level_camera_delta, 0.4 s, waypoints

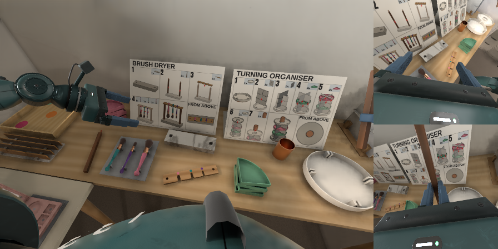R 466 281 296, -16 60 79, 99 13 10, 13. L -173 320 370, 74 58 34, 42 -1 -91, 110. Base. Head 10 46. Camera 576, 0 72 70, 100 0 0

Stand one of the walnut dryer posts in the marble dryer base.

R393587550536476516487 L500500500 B500500500 E499499
